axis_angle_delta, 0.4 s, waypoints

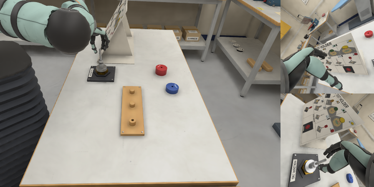R 412 -237 131, 1 0 -100, 99 14 1, 30, tips 13 18 105, 20 61 106, 5 60 106. L 460 -82 333, 0 0 -100, -100 0 0, 81, tips 13 10 103, 18 -89 104, 3 -90 105. Base. Camera 19 -908 525, 54 55 -64, 74 -67 5

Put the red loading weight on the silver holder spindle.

right position: 4.3 -3.0 2.6; rotation: 0.02 0.98 -0.22 0.3; gripper: 6.1; thumb: 0.0 -1.8 0.0; index: 0.0 1.9 0.0; middle: 0.0 1.8 0.0
left position: 0.0 0.0 0.0
base: 0.0 0.0 0.0
